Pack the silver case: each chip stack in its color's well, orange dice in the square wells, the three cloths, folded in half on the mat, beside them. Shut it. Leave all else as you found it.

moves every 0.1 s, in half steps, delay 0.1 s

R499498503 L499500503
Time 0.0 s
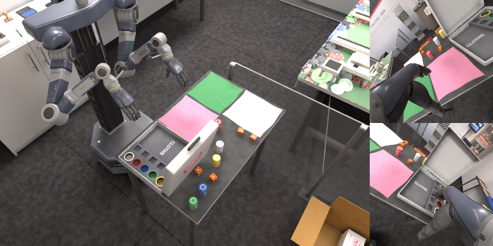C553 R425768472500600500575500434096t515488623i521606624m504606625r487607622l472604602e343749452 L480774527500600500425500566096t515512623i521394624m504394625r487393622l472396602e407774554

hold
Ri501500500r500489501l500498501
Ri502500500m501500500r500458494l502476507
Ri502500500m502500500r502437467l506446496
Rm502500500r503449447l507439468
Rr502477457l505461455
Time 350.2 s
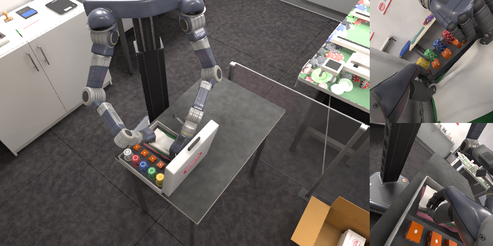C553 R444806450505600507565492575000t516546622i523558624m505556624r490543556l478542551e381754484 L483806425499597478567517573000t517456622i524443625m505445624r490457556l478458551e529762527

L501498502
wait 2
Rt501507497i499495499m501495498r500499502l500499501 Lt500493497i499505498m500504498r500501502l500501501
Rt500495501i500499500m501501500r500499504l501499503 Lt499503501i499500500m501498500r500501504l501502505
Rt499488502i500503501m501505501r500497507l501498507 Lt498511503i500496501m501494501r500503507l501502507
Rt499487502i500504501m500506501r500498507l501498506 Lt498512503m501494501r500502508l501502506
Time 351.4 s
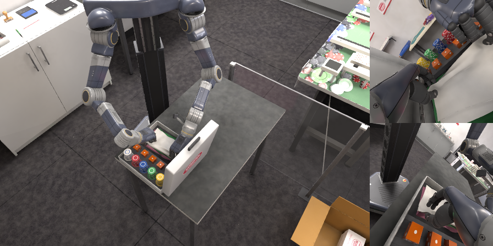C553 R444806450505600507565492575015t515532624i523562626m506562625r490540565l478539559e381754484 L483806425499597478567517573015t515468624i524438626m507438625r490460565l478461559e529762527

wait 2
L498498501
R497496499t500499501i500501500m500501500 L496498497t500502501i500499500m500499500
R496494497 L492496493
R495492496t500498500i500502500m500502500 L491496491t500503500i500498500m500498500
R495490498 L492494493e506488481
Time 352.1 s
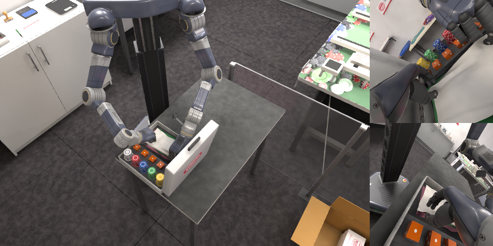C553 R443806450505600506565492575017t515531625i523562626m506563625r490540566l478539559e381754484 L482806424499597478567517573017t515469625i524438626m507438625r490460566l478461559e529761525

R495488498t500498500i500502500m500502500 L492492493t500502500i500498500m500497500e507490483
R497488499t500499500 L493488495
R499488498t500498500 L494486496t500502500i500498500m500497500
R497486499t500499500i500501500m500501500 L495486498i500498500
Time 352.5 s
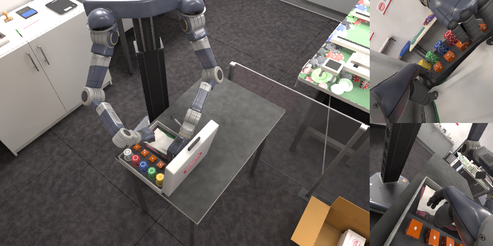C553 R442804449505600507565492575021t515529625i523565626m506565625r490540566l478539559e380753483 L480804422499598478567517573021t515471625i524435626m507435625r490460566l478461559e530760522

R498486501t500499500m500501500 L496486500t500502500i500498500m500498500
R499488503t500499500m500501500 L496484500
R501488502i500501500m500501500 L498484501t500502500i500498500
R501490502 L499486503
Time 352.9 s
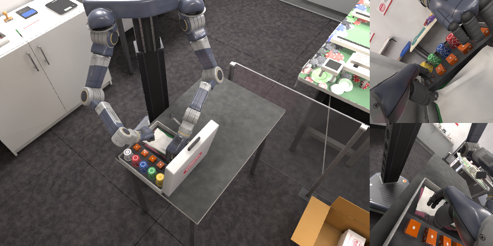C553 R442801448505600506565492575023t515528624i523565626m506566625r490540566l478539559e380753483 L479801421499597478567517573025t515473624i524433626m507433625r490460566l478461559e530759521

R501490502 L499488503m500499500
R499492503 L499490503
R499492503t500498500i500502500m500501500 L500490504t500502500i500498500m500498500
R501484502498504501500 L502482508504500498500
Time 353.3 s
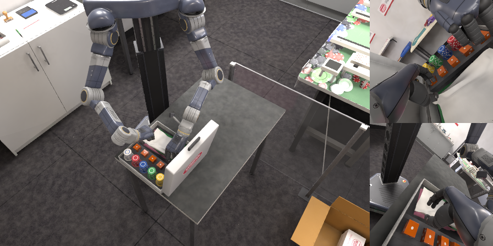C553 R442799448505600506565492575024t515527624i523566626m506566625r490540566l478539559e380752483 L478799421499597478567517573028t515475624i524432626m507432625r490460566l478461559e530759521

R503472501499508503500t500497500i500503500m500503500e491492496 L504470516508498494500t500503500i500497500m500497500
R504458498498512505500 L507452523511498490500t500503500i500497500m500497500
R505444497496516506500t500498500i500502500m500503500 L510442533514498488500t500503500i500497500m500497500
R508442494498520505500 L519446542512498489500t500504500i500496500m500496500
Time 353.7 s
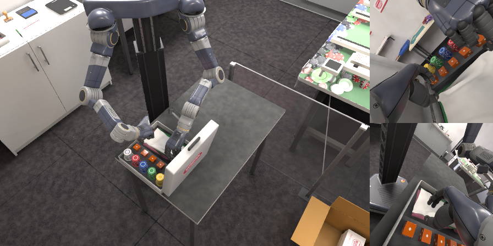C553 R443793448503600505570494571029t515525624i523569626m506569625r490540566l478539559e378751482 L480792425503598483566511574034t515477624i524429626m507429625r490460566l478461559e532757519

R511446490502522504500t500498500i500502500m500502500 L527456549511498490500
R514450488504524500500 L536468553t501504500i500497500m500497500
R513456486504524500500 L543480557504500498500i500498500m500497500
R513460486504524500500 L545486560t500503500i500498500e513516552
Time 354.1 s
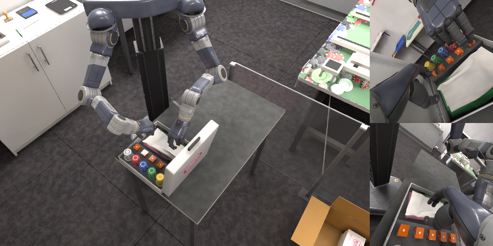C553 R445781445502600506581495559033t514523624i523571626m506571626r490540566l478539559e378750480 L486782435510599490566501575042t515481624i524425626m507425625r490460566l478461559e535757522

R513460486504522498500t501499500i500501500m500501500 L545488560t500503500i500497500m500497500
R513460486504522498500 L545488560
R515460486506524499500t500498500m500501500 L545488560t500503500i500497500m500497500
R513462486506524499500t500499500 L545488560
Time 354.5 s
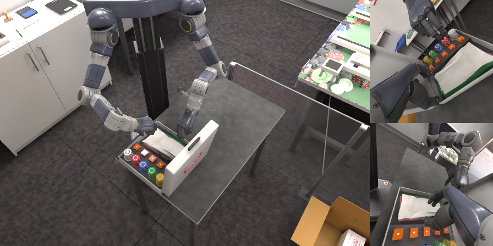C553 R448772442503600508590493543035t515522624i523572626m506572626r490540566l478539559e378748478 L496779448510599490566501575048t515485624i524422626m507421626r490460566l478461559e535762535

R512462485504522500500t500499500i500501500m500501500e498486487 L546490559t500503500i500497500m500498500
R512462485504522498500t500499500e497484486 L545490560
R513462486505524497500m500501500 L545488560t500503500i500498500m499498500
R513460486506524499500 L545488560t500502500
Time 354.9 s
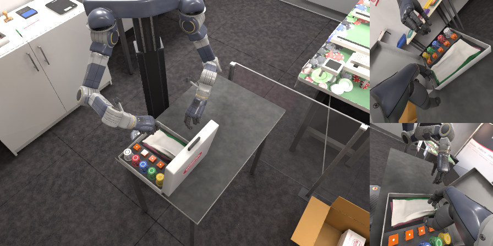C553 R451764438506599512596491526037t515521624i523573626m506573626r490540566l478539559e378745475 L506777461510599490566501576054t515488624i524419626m507419626r490460566l478461559e530766548

R513462486504522500500t500499500i500501500m500501500 L544488559t500502500i500498500m500497500
R510466488504520498500 L540490551m500498500
R509472491504518498500 L532492544t500501500
R507478492502512499500 L524494533e489502513
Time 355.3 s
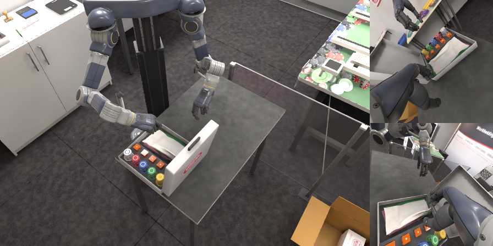C553 R454755435509598515599489508039t515520624i523574626m506574626r490540566l478539559e379743473 L515774473510599490566501575058t515490624i524417626m506416625r490460566l478461559e521769556

R504486495502508499500 L516496523
R502492499 L509498513
hold
hold
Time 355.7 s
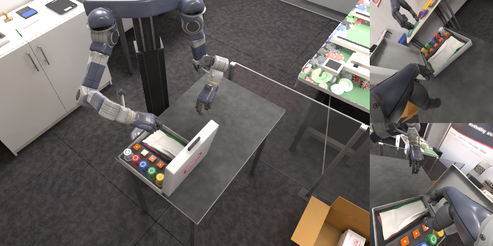C553 R455752434511598516599489501039t515520624i523574626m506574626r490540566l478539559e379742472 L519773478510599490566500575059t515490624i524416626m506416625r490460566l478461559e518770558

L499500503
R501498502500502500500
R507488496501506502500
R516474487501510502500t500501500i500499500m500499500
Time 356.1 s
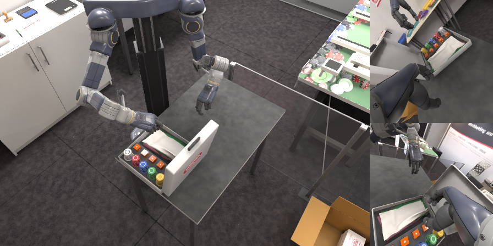C553 R456752433511598516599489500039t515520624i523574626m506574626r490540566l478539559e379742472 L519773478510599491566500575059t515490624i524416626m506416625r490460566l478461559e518770558

R525460478504518503500
R533450472504522503500i500498500
R536446470504524503500t500501500m500499500
R536444470504526503500i500498500
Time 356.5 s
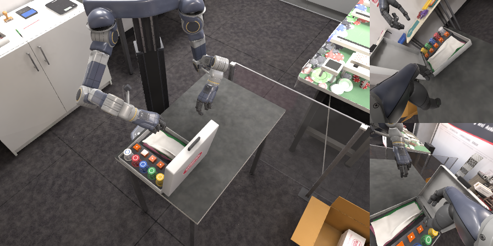C553 R462742428511598517599491486037t515521624i523573626m506573626r490540566l478539559e383736467 L519773478510599491566500575059t515490624i524416626m506416625r490460566l478461559e518770558

R536444470504526503500t500505499i500497499m500497499r500500499e522452468
R535446471504524503500t500502500i500498500m500497500r500501500e523450470
R535446471504524503500t500504499i500497499m500498499r500500499e527450473
R538448469504524503500t500501500i500499500m500499500r500500501
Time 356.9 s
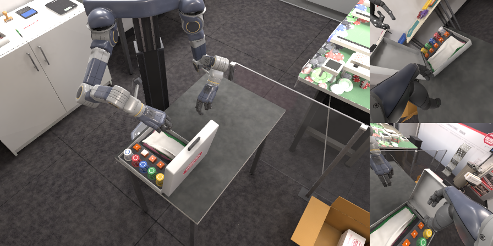C553 R470730421512598518594494467032t515524624i523570625m506570625r490541566l478539559e388726460 L519773478510599491566500575059t515490624i524416626m506416625r490460566l478461559e518769558

R542454467504522503500t500503500i500498500m500498500r500499500
R545460465503522501500t500500501i500500501m500499501r500500501
R551468465501520502500t500503500i500498500m500498500r500500499
R555478463501518502500t500499500i501500500m500499500r500501500
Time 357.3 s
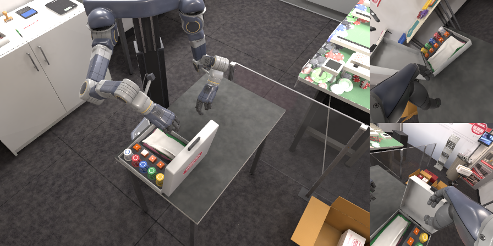C553 R480720413514597519587497451028t515525624i523568626m506569625r490540566l478539559e397715455 L519773478510599491566500575059t515490624i524416626m506416625r490460566l478461559e518770558

R557488462501514502500
R557496462501512502500t500499500r500500501
R557498462500512500500
R555502463500512500500i499499500
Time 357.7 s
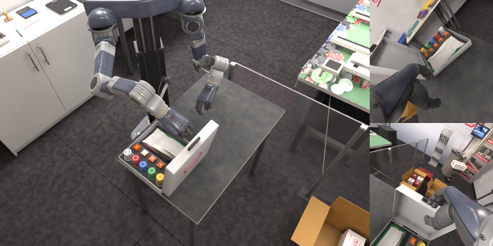C553 R493718404514597520581500442028t515525624i524568626m506568625r490540566l478539559e410705453 L519773478510599491566500575059t515490624i524416626m506416625r490460566l478461559e518770558

R547510469500510500500t500501500
R535518475498508501500t500501500
R518524486498504501500m500499500
R504524495
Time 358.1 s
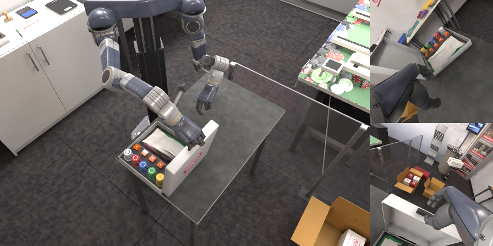C553 R503721397515597519577501437027t515526624i523567626m506568625r490540566l478539559e423698455 L519773478510599491566500575059t515490624i524416626m506416625r490460566l478461559e518770558

R498516501
R495510503
R494510505
R496512505
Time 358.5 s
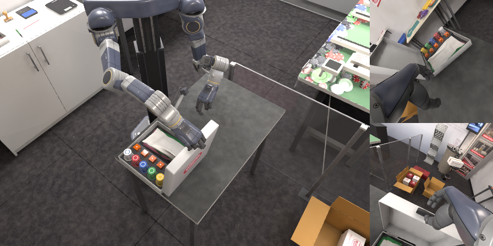C553 R503725397515597519577500436026t515526624i523567626m506567625r490540566l478539559e424700456 L519773478510599491566500575059t515490624i524416626m506416625r490460566l478461559e518770558

R496514505
R496514505
R496512505
R497508504
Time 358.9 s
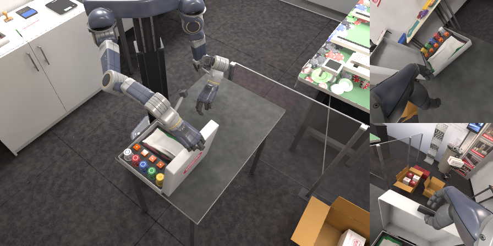C553 R503728397515597519577500436026t515526624i523567626m506567625r490540566l478539559e423703455 L519773478510599491566500575059t515490624i524416626m506416625r490460566l478461559e518770558

R497506504
R497504504
R497502504
hold
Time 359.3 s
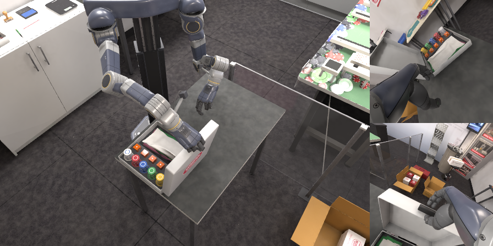C553 R503729397515597519577500436026t515526624i523567626m506567625r490540566l478539559e422704455 L519773478510599491566500575059t515490624i524416626m506416625r490460566l478461559e518770558

hold
R496500505t500501500i500499500m500499500
R494502505t500505499i500497499m500497499r500500498l501500499
Rt501509498i500495498m500495498r500500497l501500497
Rt501509498i500494499m500495499r500500497
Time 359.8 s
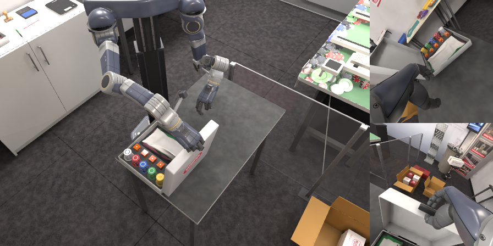C553 R502730398515597519577500436021t515529624i523565625m506565625r490540565l479539559e421705455 L519773478510599491566500575059t515490624i524416626m506416625r490460566l478461559e518770558

Rt500507498m500497499r500500497l501500497
Rt500504499m500498500r500500497l500500498
Rt500504499i500498499m500498499r500500497l500500498
Ri500498500m500498500r500500497l500500498
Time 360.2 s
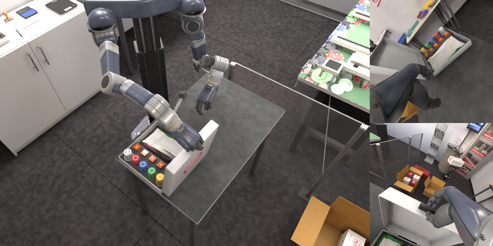C553 R502730398515597519577500436010t516536622i523560624m506561624r490540562l479539555e421705455 L519773478510599491566500575059t515490624i524416626m506416625r490460566l478461559e518770558

Rt500504500i500498500m500498500r500500497l500501498
Rt500504499l500501498
Rt500505499i499497499m500498500r500501498l500501498
Rt500506498m500497499r500501498
Rl500501499
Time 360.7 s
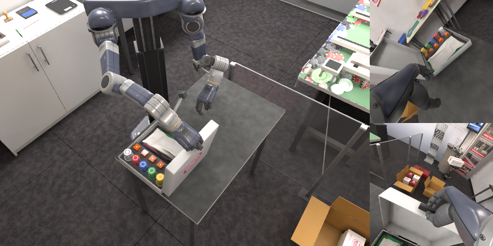C553 R502730398515597519577500436007t516537623i523559624m506559624r490540558l479540552e421705455 L519773478510599491566500575059t515490624i524416626m506416625r490460566l478461559e518770558

Rr499501499l500501499
Ri500497500m500498500
Rr500501499
Rr500502499
Rt501507498i500496499m500497499
R496498502
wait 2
R490498507499500498500e487502496
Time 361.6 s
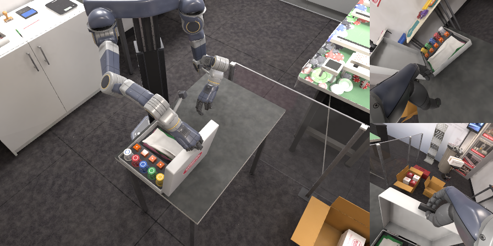C553 R502730397515597519577500436006t516537623i524558625m507558624r490543556l478542551e421705455 L519773478510599491566500575059t515490624i524416626m506416625r490460566l478461559e518770558

R482496514496500497500
R475494522495500494500
R468492525494500492500
R462492531493500490500
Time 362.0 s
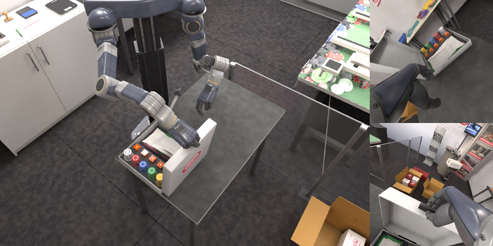C553 R499729400519597516577495436006t516537623i524559625m507558624r490543556l478542551e415709454 L519773478510599491566500575059t515490624i524416626m506416625r490460566l478461559e518770558

R457494535492500488500
R453494540492498488500
R451496541492498488500
R451500541491500487500
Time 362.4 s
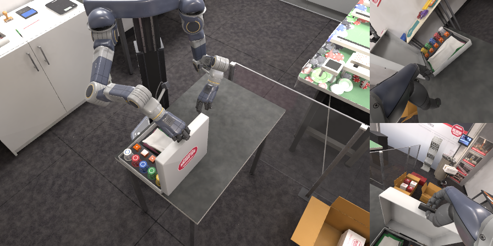C553 R490728408527596509576484437006t516537623i524559625m507558624r490543556l478542551e401720456 L519773478510599491566500575059t515490624i524416626m506416625r490460566l478461559e518770558

R451502541489500488500e440550528
R451504541489500488500i499495498e443548534
R451506541491500487500
R451510541491498487500
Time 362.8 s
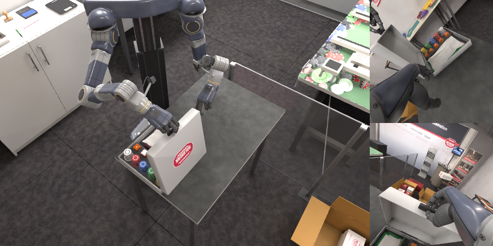C553 R480728416537593501574471439006t516537623i524558625m507558624r490543556l478542551e388732462 L519773478510599491566500575059t515490624i524416626m506416625r490460566l478461559e518770558

R452512538489498488500
R452514538490500489500
R452516538492500488500
R454520537491498487500
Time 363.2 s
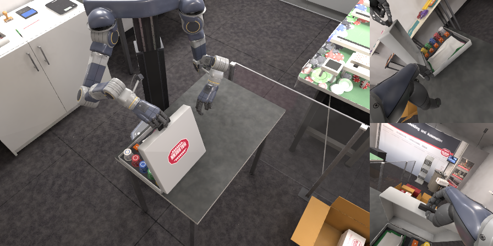C553 R470731424546589493570459442006t516537623i524558625m507558624r490543556l478542551e379745475 L519773478510599491566500575059t515490624i524416626m506416625r490460566l478461559e518770558

R456522536489498488500
R456524536489500488500
R456526536489500488500
R457528535490500489500
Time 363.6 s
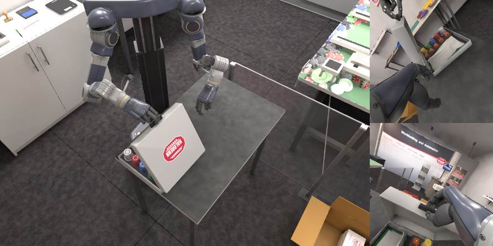C553 R460736432555583486566447446006t516537623i524558625m507558624r490543556l478542551e376758493 L519773478510599491566500575059t515490624i524416626m506416625r490460566l478461559e518770558

R459530534492500488500
R458534533491498487500
R460534532489498488500
R464534530490500489500
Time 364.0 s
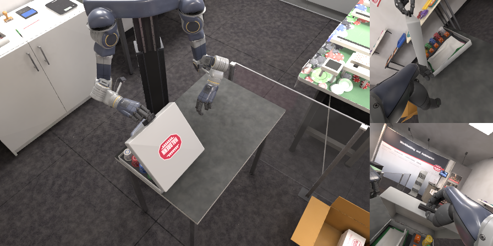C553 R451743439563575480560437450006t516537623i524558625m507558624r490543556l478542551e384768515 L519773478510599491566500575059t515490624i524416626m506416625r490460566l478461559e518769558

R467534528490500489500
R470532524493498490500
R476528519494498492500
R480520515495498496500
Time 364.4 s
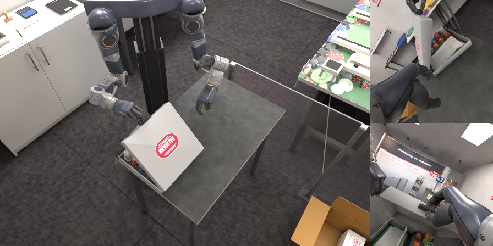C553 R445750444569568475554429455006t516537623i524558625m507558624r490543556l478542551e402771532 L519773478510599491566500575059t515490624i524416626m506416625r490460566l478461559e518769558

R486514512498498496500
R492508506
R495502503500500500500
hold
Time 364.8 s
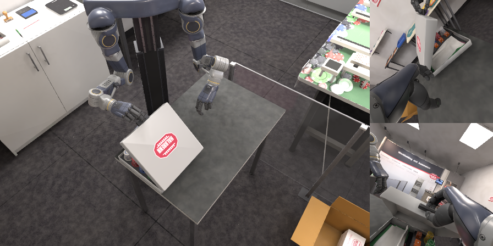C553 R443753446570566474553427457006t516537623i524558624m507558624r490543556l478542551e408770535 L519773478510599491566500575059t515490624i524416626m506416625r490460566l478461559e518769558

hold
R494504505499500498500
R489512510495500496500
R484520513495500494500
R481526516494500492500e540492508
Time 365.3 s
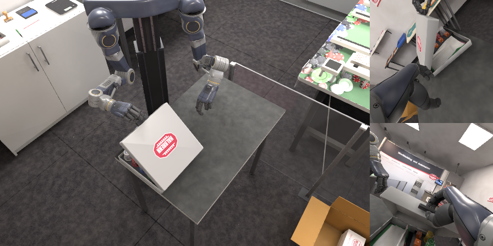C553 R442754447571565472551425458006t516537623i524558624m507558624r490543556l478542551e411770536 L519773478510599491566500575059t515490624i524416626m506416625r490460566l478461559e518769558

R476534519493500490500e544490507
R474542520493500490500
R473546523490500489500
R473550523489498488500
